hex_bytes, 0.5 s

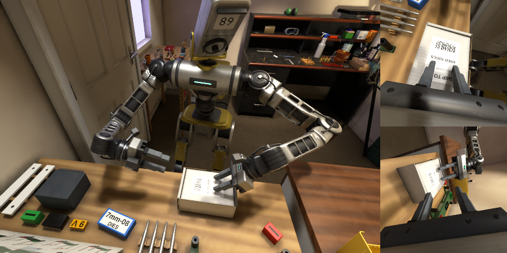R -78 478 410, 94 31 -12, 30 -95 -4, 50. L 108 544 385, -70 71 9, 13 0 99, 36. Base. Camera 641, 1 61 79, 100 -2 0

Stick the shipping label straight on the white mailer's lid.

8008008008008008008B983B7FB92E800800800AC3800800800
